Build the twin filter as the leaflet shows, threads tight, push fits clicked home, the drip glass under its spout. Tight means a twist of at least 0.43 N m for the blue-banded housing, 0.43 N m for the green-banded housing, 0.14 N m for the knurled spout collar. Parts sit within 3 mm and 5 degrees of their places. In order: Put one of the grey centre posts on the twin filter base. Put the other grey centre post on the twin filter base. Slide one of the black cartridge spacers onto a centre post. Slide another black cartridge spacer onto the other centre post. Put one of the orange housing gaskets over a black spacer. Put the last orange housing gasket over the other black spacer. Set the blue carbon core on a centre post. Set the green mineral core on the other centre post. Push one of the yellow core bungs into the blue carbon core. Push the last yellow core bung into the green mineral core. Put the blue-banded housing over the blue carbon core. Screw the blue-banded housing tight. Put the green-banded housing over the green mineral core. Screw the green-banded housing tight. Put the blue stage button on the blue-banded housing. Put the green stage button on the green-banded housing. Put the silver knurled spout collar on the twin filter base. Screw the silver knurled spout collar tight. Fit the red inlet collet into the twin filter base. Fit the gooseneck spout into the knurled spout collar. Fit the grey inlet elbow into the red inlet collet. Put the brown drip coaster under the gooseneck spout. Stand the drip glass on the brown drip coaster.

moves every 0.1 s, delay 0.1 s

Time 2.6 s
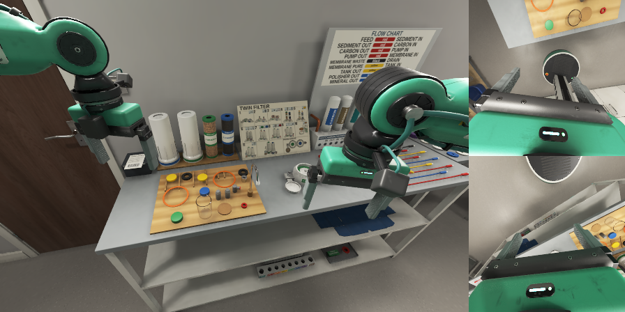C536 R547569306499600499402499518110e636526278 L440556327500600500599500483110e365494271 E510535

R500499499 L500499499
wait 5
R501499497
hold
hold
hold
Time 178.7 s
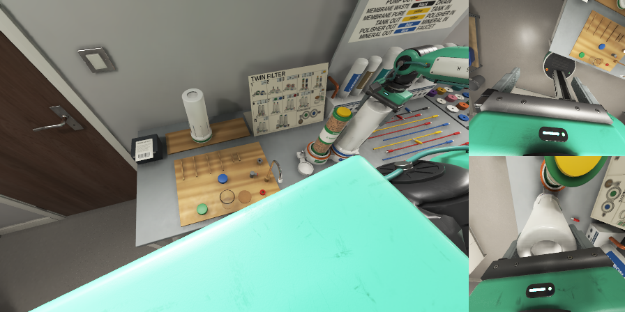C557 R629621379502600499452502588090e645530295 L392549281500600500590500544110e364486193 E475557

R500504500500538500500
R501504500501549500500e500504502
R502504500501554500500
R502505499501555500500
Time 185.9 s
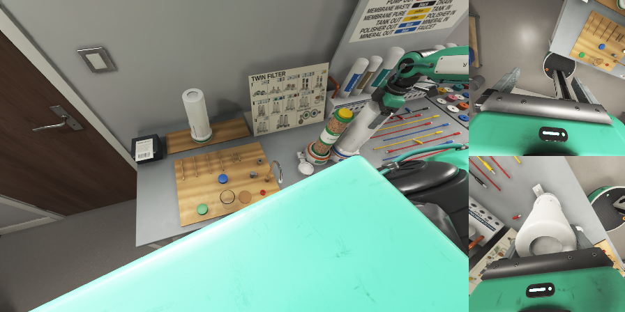C557 R629622378499600502471501404089e643521296 L392549280500600500590500544110e364486192 E475557

hold
hold
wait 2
R498509495501510500500e501503500
R498508496501517500500e501504501
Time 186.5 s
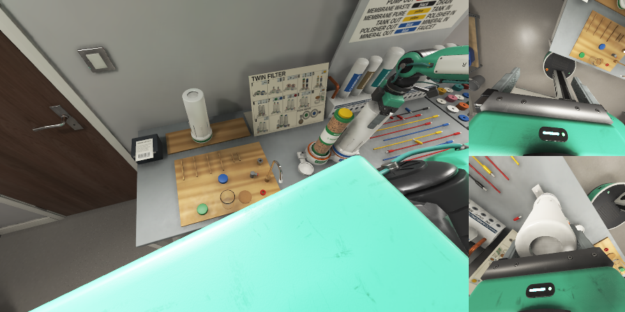C557 R629622378499600501469501405089e643521296 L392549281500600500590500544110e365486192 E475557

R498508496501514500500
hold
hold
R498508495501509499500
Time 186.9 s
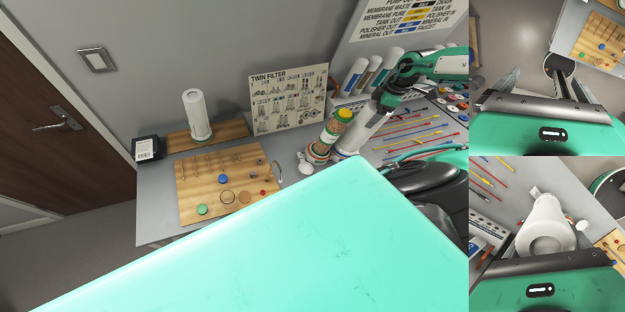C557 R628622378499600501455501411089e643521296 L392549281500600500590500544110e364486192 E475557

R497508496501517499500
R497508496501514499500
hold
hold
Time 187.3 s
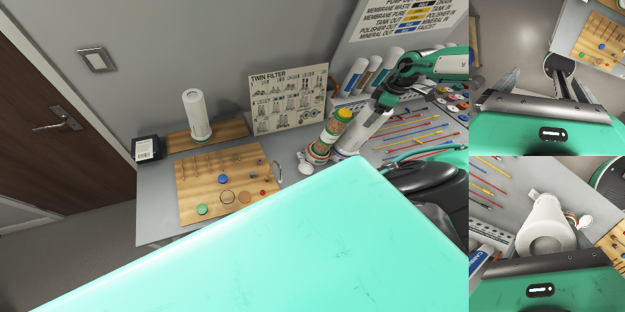C557 R628622378499600501442501419089e643521296 L392549281500600500590500544110e364486192 E475557

R497508495501509499500
R497508496501517499500
R496508495501514499500
R496508495
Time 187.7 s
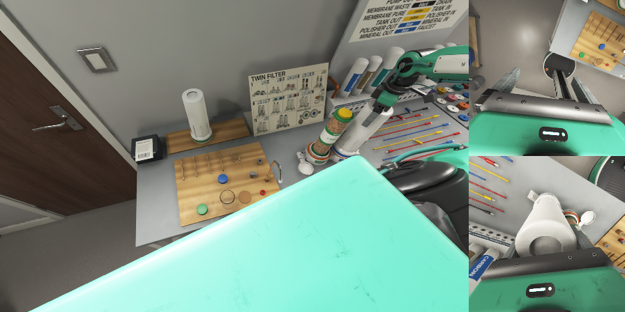C557 R628622378499600501433500426089e643521297 L392549281500600500590500544110e364486192 E475557

hold
hold
R496508495501509499500
R496508495502517499500
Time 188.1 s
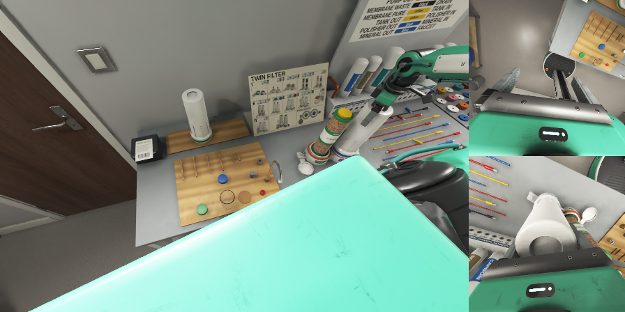C557 R628622378499600501429500429089e642521297 L392549281500600500590500544110e364486192 E475557

R496508495502514499500
hold
hold
R495508496501510498500
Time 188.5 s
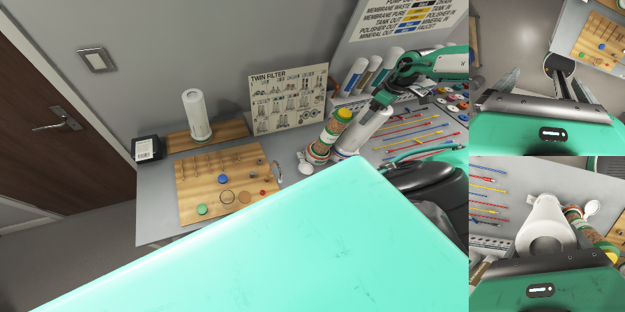C557 R628622378499600501419500441089e642520297 L392548281500600500590500544110e364486192 E475557

R495508496501517498500
R495508496502514498500
hold
hold
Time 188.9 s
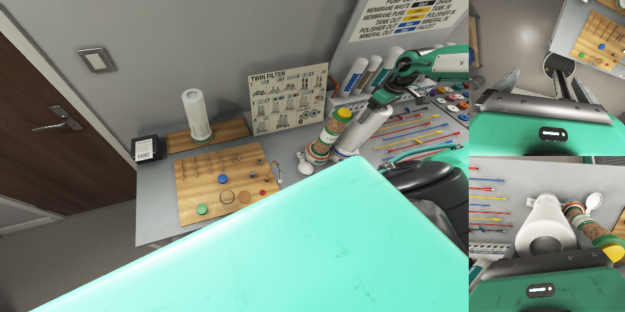C557 R628622379500600500411500454089e642520298 L392548281500600500590500544110e364486192 E475557

hold
R494503495
R494500495502501499510
R495499496502500499508
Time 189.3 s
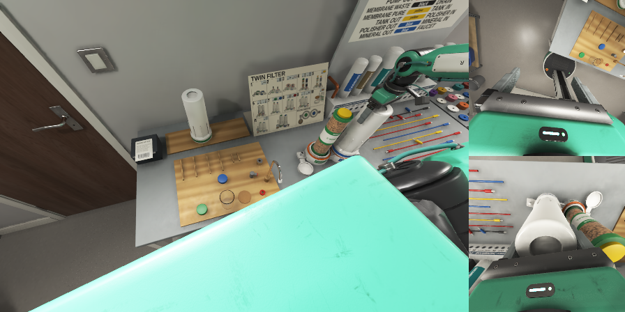C557 R628622378500600501411500455089e641520297 L392548281500600500590500544110e363486192 E475557

hold
hold
hold
hold
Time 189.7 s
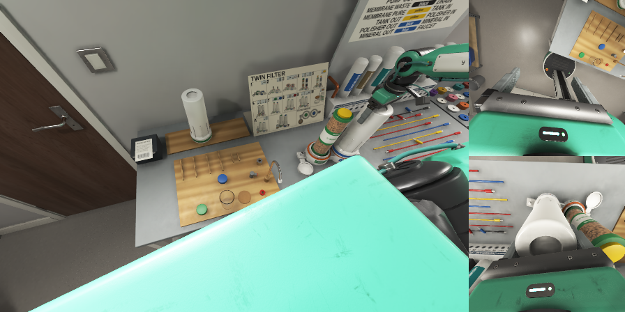C557 R628622378500600501411500454093e641519297 L392548280500600500590500544110e363487191 E475557

R498499498501499499500
R498498497501492499500
R498498497501483499500
R498498497500471500500
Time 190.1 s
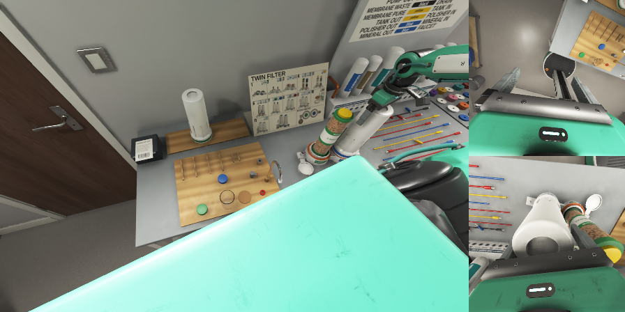C557 R628622377501600502415501447098e641519297 L392548280500600500590500544110e364487192 E475557

R498498496500462500500
R499498496500458500500e503506497
R500499497500458500500e504507495
R501499497500465500500
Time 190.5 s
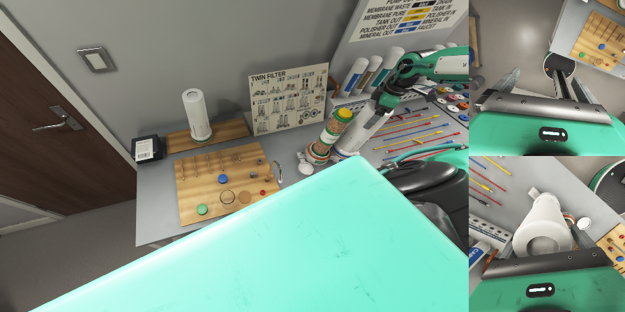C557 R628622377499600502454501411097e643520296 L392548281500600500590500544110e364486192 E475557

R501499497500475500500
R501499498500487500500
R500499499500495500460
R500499499500499500460
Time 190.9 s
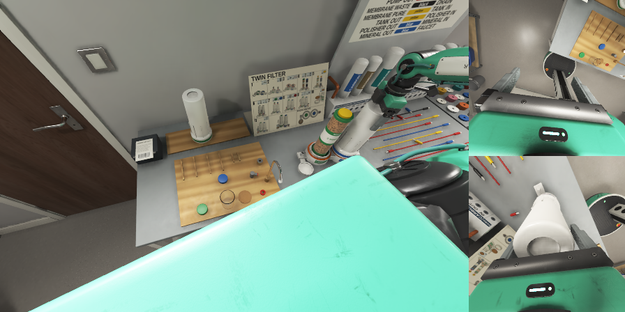C557 R628622377499600502484501401095e643521295 L392548281500600500590500544110e364486192 E475557

R499499498500500500460
R499499497501501500490
R499500497501502500490
R499504497501509500490
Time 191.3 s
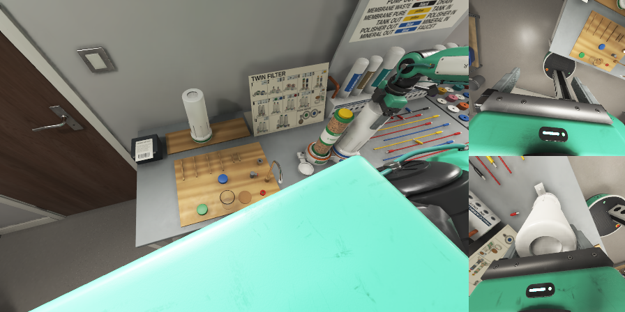C557 R628622377499600501484501401088e643521294 L392548280500600500590500544110e364486192 E475557

R499508498501516500500
R499509497501513500500
hold
hold
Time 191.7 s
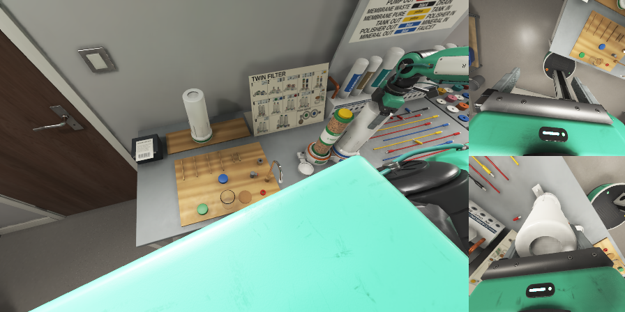C557 R629622378499600501469501405088e644522296 L392549281500600500590500544110e365486192 E475557

hold
R498509497501509500500
R498508497501517499500
R498508497501514499500
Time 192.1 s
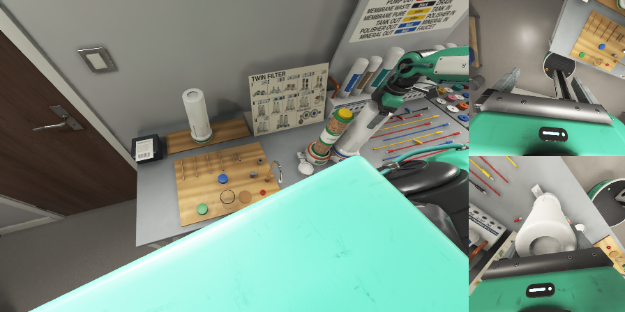C557 R629622378499600501465501406088e643522296 L392549281500600500590500544110e365486192 E475557

hold
hold
R498508496501509499500
R497508497501516499500
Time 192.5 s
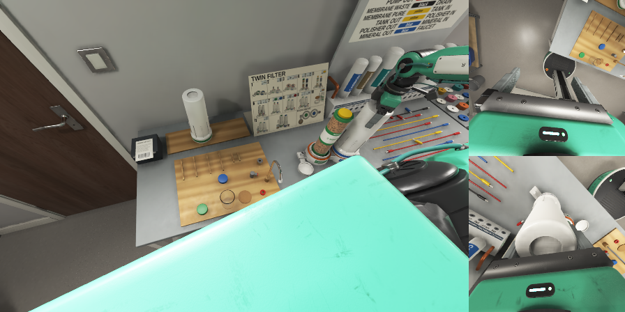C557 R628622378499600501453500411088e643521296 L392549281500600500590500544110e364486192 E475557

R497508497501513499500
R497508496
R497508496501502499500
hold
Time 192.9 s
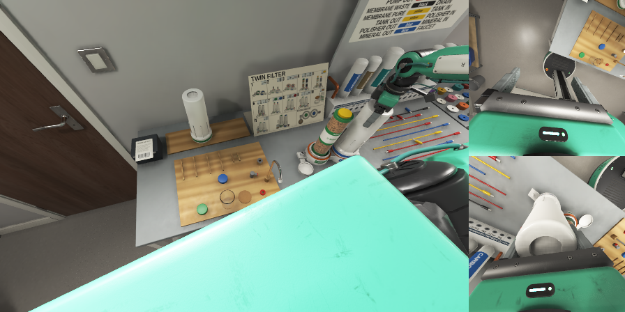C557 R628622378499600501442500419088e643521297 L392549281500600500590500544110e364486192 E475557

R497508496501502499500
R497508497502509499500
R496508497502516499500
R496508497502513499500
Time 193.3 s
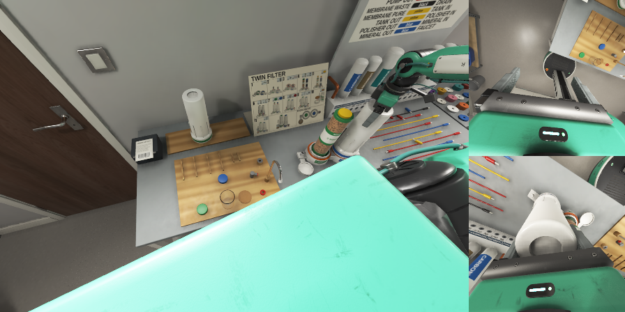C557 R629622378499600501435500424088e643521297 L392549281500600500590500544110e364486192 E475557

hold
hold
R496508497502510499500
R496508497502517499500
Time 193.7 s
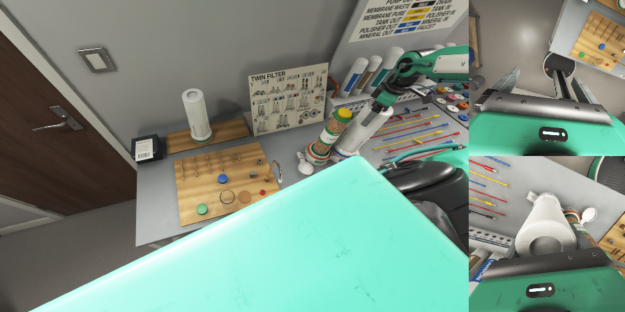C557 R628622378499600501429500429088e642521297 L392548281500600500590500544110e364486192 E475557

R495508497502513498500
hold
hold
hold
R495508497502510498500e501504501
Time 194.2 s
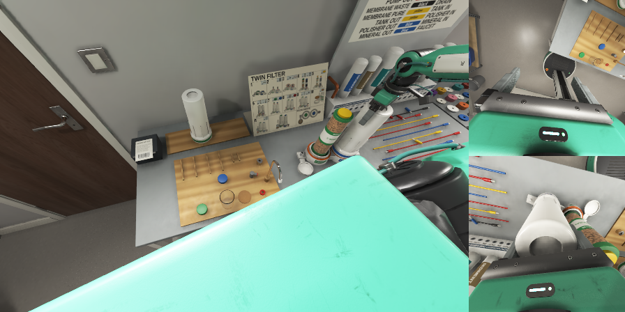C557 R628622378499600501419500441088e642520297 L392548281500600500590500544110e364486192 E475557

R495508497502517498500
R495508497502513498500
hold
R494508497501502498500
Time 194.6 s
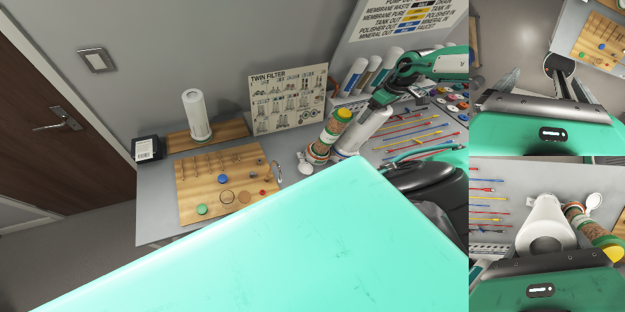C557 R628622378499600501411500454088e642521297 L392548281500600500590500544110e364486192 E475557

hold
hold
R494504497
R494500497501500498510
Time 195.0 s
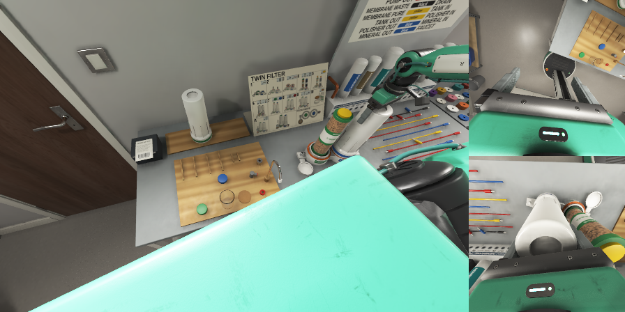C557 R628622379499600501411500455088e642521298 L392549281500600500590500544110e364486192 E475557

R494499497
hold
hold
R498497497501499499500
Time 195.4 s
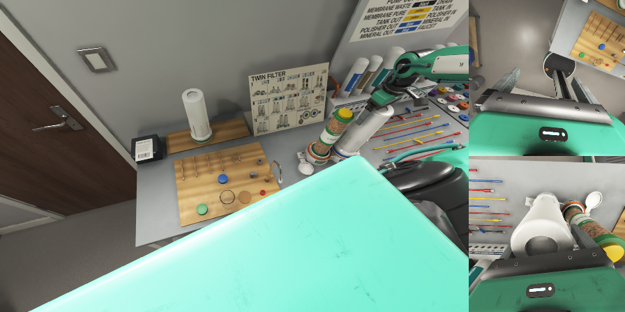C557 R628623378500600501411501454099e642520297 L392548281500600500590500544110e364486192 E475557

R499497497501492499500
R499497497501483499500
R499497497501471499500
R499497497500462500500
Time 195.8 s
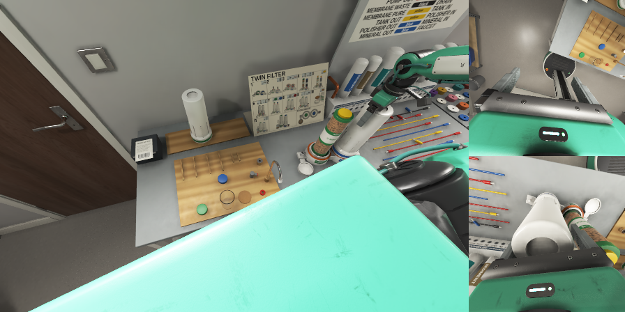C557 R628623377500600502420501440098e642520296 L392548280500600500590500544110e364487192 E475557

R500498497500458500500
R501498497500458500500
R501499497500465499500
R501499498500475499500
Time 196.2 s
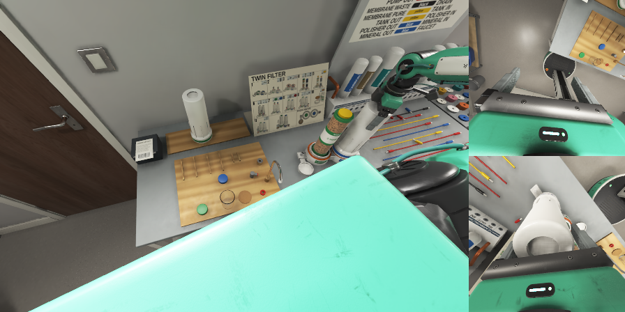C557 R628622377499600502468502405098e643521295 L392549281500600500590500544110e364486192 E475557

R500499498500487500500
R500498499500496500460
R500498499500500500460
R499499498500500500460
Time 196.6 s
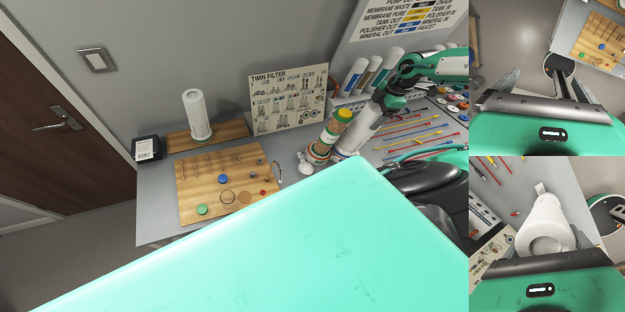C557 R628622377499600502484502401088e643521295 L392549281500600500590500544110e364486192 E475557

R499499497500500500490
R500500497500502500490
R499504497501509500490
R499508497501516500500
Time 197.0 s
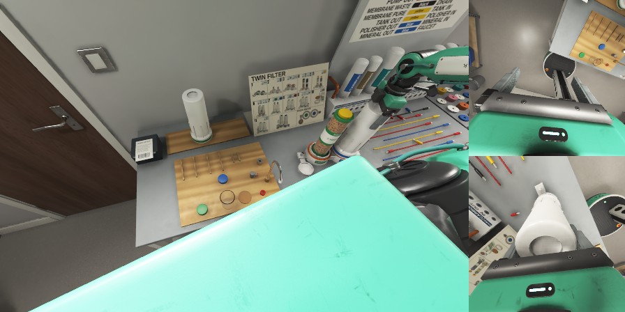C557 R628622377499600502483501401088e643521295 L392549280500600500590500544110e364486192 E475557

R499509497501513500500e501506502
hold
hold
hold
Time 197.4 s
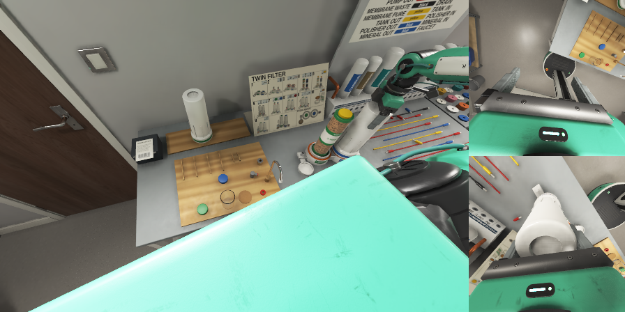C557 R629622378499600502469501405088e644522296 L392549281500600500590500544110e365486192 E475557

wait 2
R498509497501509500500
R498508497501517500500
R498508497501513500500
hold
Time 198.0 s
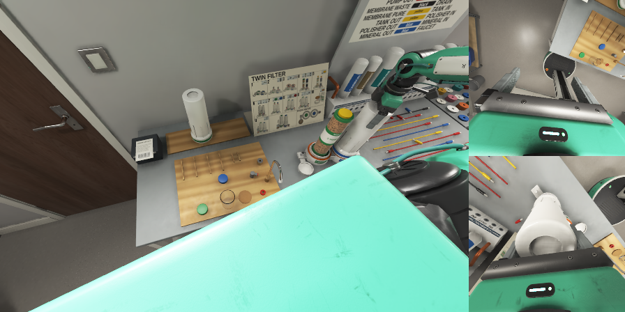C557 R629622378499600501459501409088e643522296 L392549281500600500590500544110e364486192 E475557

R498508496501502500500
hold
hold
R498508497501509500500
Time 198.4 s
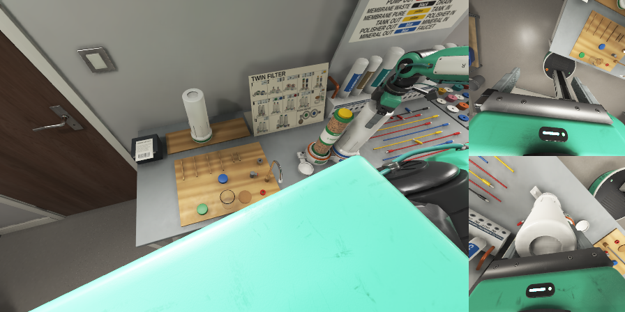C557 R629622378500600501454501411088e643522296 L392549281500600500590500544110e364486192 E475557

R497508497501516500500
R497508497501513500500
hold
hold
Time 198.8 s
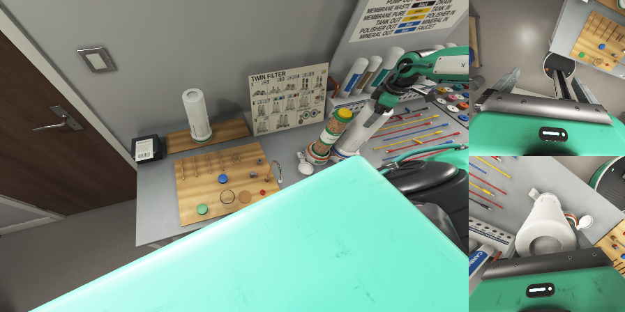C557 R628622378500600501442501419088e643521296 L392549281500600500590500544110e364486192 E475557

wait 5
R499505497
R500502498
R501500499
R501498499
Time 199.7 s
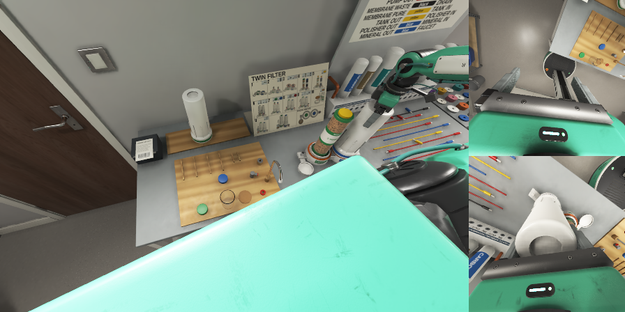C557 R629622378500600501441501419088e643521296 L392548281500600500590500544110e364486192 E475557

R500496499
R500495499
hold
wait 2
R501499499501512499500
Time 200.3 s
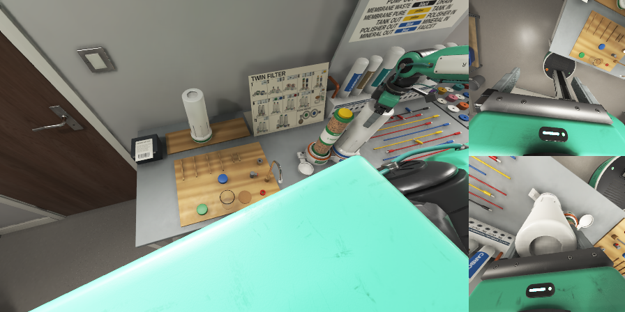C557 R628622377500600501441501419088e643521296 L392548280500600500590500544110e364486192 E475557

R501503499501522499500
R501504499501518499500
hold
hold
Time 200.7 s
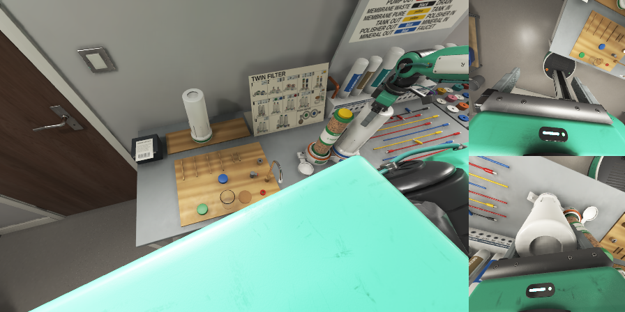C557 R629622378500600501426501432088e643521297 L392549281500600500590500544110e365486192 E475557

hold
R501502498
R501500498501501499510
R501499498
hold
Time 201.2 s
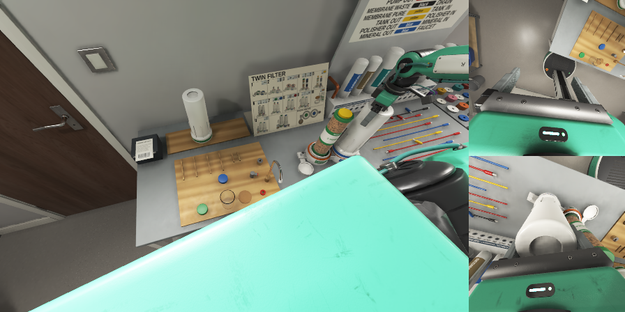C557 R629622378500600501425501433097e643520297 L392549281500600500590500544110e364486192 E475557

hold
R499499498500498500500
R500499497499487500500
R501499495498475500500
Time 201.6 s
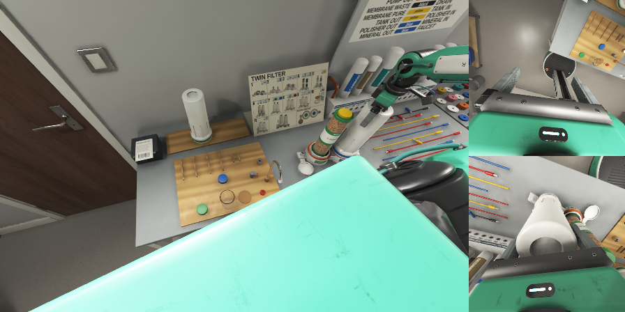C557 R629622378500600502426501433098e642520297 L392548281500600500590500544110e364486192 E475557

R501499496498459500500
R500499497499447500500e504508496
R499499498500441500500
R499499498500440501500
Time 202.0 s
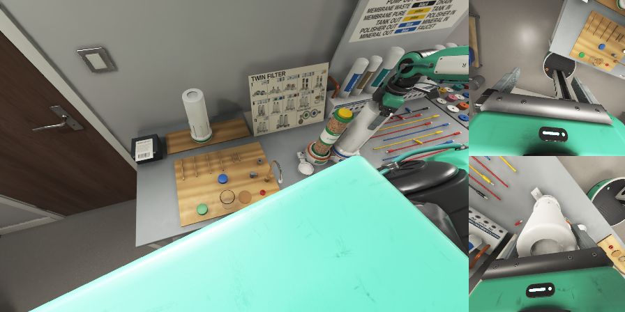C557 R630622377500600500472500404098e643522295 L392548281500600500590500544110e364486192 E475557

R500499498499440500500
R499498499499441500500
R499499499499440500500
R500499499500440500500
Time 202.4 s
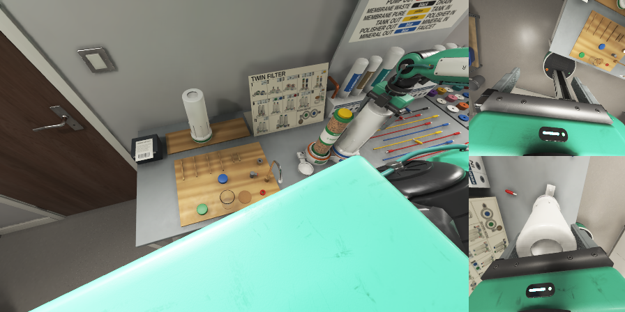C557 R629622377500600500555500416098e644524295 L392549281500600500590500544110e364486192 E475557

R500499498500440501500e503507497
R500498498499440501500
R500498498499440500500
R500499498500440500500
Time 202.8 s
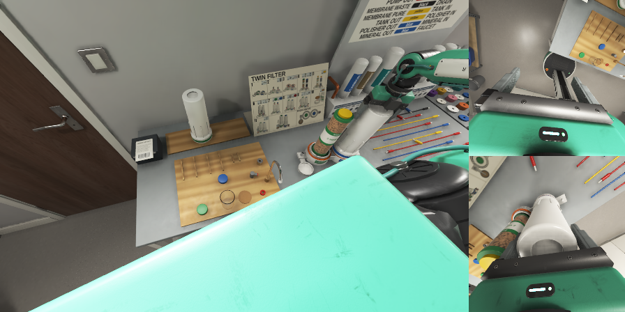C557 R629622377499600500598501478098e645526294 L392549281500600500590500544110e364486192 E475557

R499499498500440500500
R499499499499442500500
R499499499499452500500
R499499499500465501500
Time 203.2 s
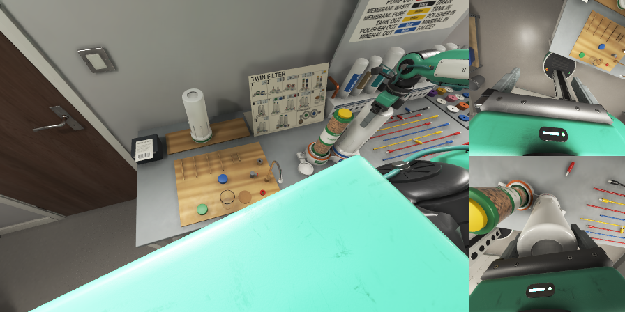C557 R629622377500600500574500568098e645527294 L392549281500600500590500544110e364486192 E475557

R500499498500481501500
R500498498500493500460
R499498498500499500460
R499499499500500500460
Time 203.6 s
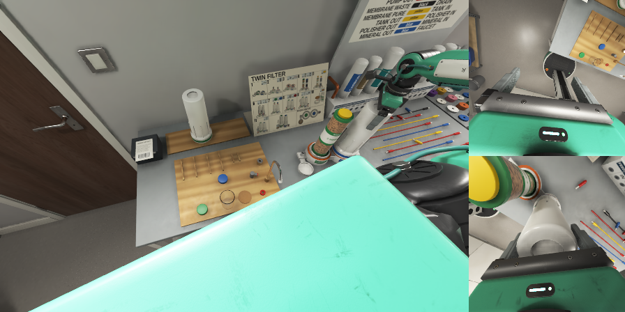C557 R629622377500600500547501588090e645527293 L392549281500600500590500544110e364486192 E475557

R499499499500501500490
R499499498500501500490
R499499498500500500490
hold
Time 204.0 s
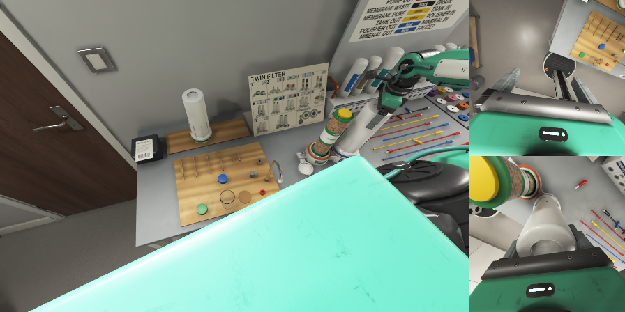C557 R630622377500600500548500588088e645527293 L392549281500600500590500544110e364486192 E475557

hold
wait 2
R500501499500509500500e501505500
R501504499500516500500
R501504499500513500500
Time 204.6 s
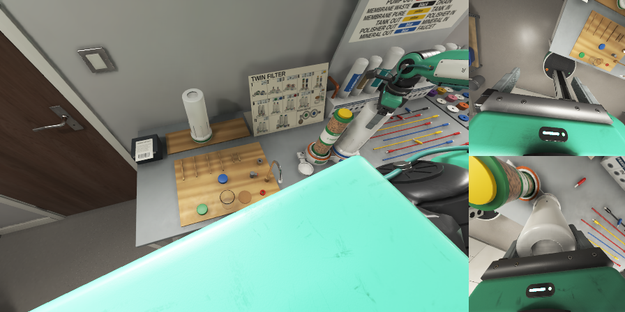C557 R630622377500600500554501584088e646527293 L392549281500600500590500544110e364486192 E475557

hold
hold
hold
R501504499500509500500
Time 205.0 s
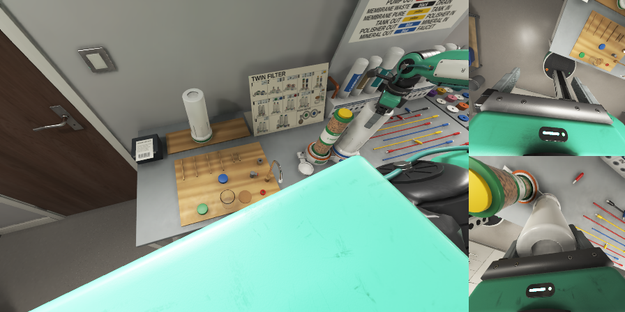C557 R630622377500600499561501580088e646528294 L392549281500600500590500544110e364486193 E475557

R501504499501516500500
R501504499501513500500
hold
hold
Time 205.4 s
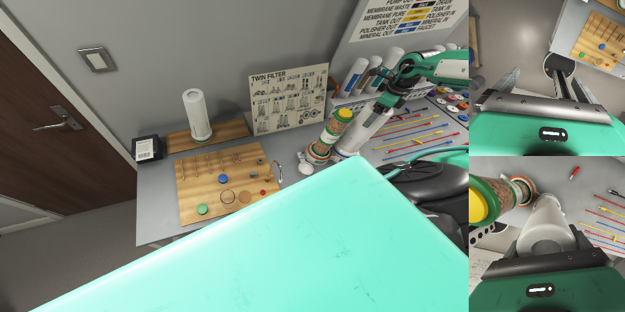C557 R630622377499600499572501569088e646527294 L392549281500600500590500544110e365486192 E475557

R501504499501509500500
R501504499501516500500
R501504499501513499500
hold
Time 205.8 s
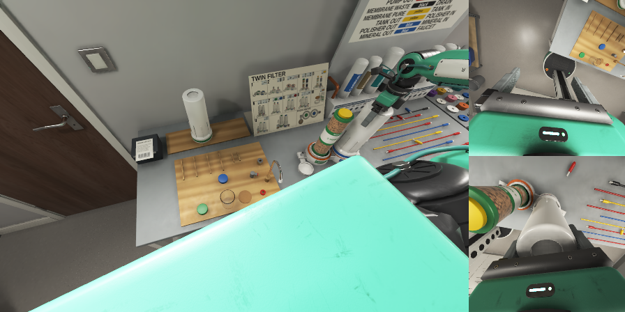C557 R630622377499600499581501559088e646527294 L392549281500600500590500544110e365486192 E475557

hold
hold
R501504499501510499500
R501504499501517499500
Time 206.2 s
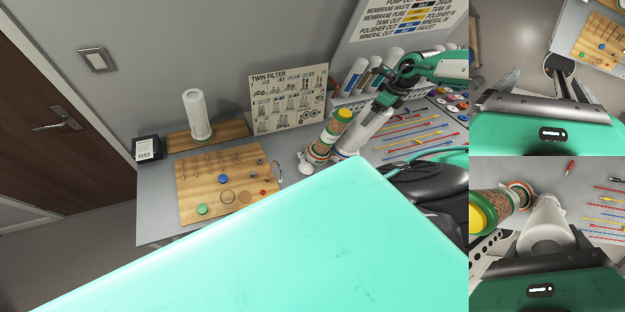C557 R630622377499600499582501557088e646527294 L392549281500600500590500544110e364486192 E475557

R501504499501513499500
hold
hold
R501504499501509499500
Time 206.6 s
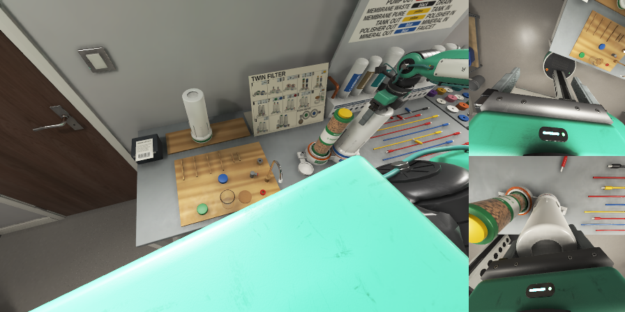C557 R630622377499600499590501544088e645527294 L392549281500600500590500544110e364486192 E475557

R501504499501517499500
R501504499501513499500
hold
hold
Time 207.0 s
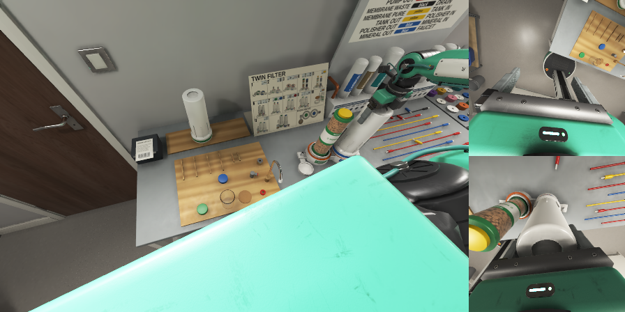C557 R630622377499600499595501530088e645526294 L392549281500600500590500544110e364486193 E475557

R501504499501510499500
R501505499501517499500
R501505499501513499500
hold
